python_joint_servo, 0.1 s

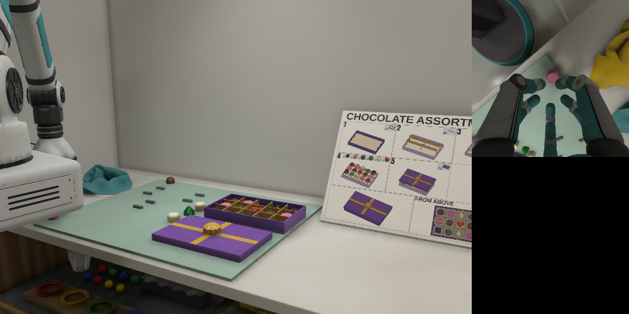R joints -50 28 122 0 30 43, 341 336 72, 1 0 -100, 99 13 1, 38, tips 0 -27 146, 26 -8 147, 16 22 147, -16 22 147, -26 -8 147. Torso joints 734. Base. Camera -185 -714 401, 74 64 -21, 65 -76 -1
arm.servo_j([-0.875, 0.484, 2.132, -0.008, 0.521, 0.748])
arm.gripper.move(0.038)
arm.move_thumb(0.000, -0.027, 0.146)
arm.move_index(0.026, -0.008, 0.147)
arm.move_middle(0.016, 0.022, 0.147)
arm.move_ring(-0.016, 0.022, 0.147)
arm.move_little(-0.026, -0.008, 0.147)
torso.move(0.734)
base.move(0.000, 0.000, 0.000)

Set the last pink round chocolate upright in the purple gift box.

arm.servo_j([-0.904, 0.495, 2.121, 0.006, 0.521, 0.761])
arm.move_thumb(0.000, -0.028, 0.147)
arm.move_little(-0.026, -0.009, 0.147)
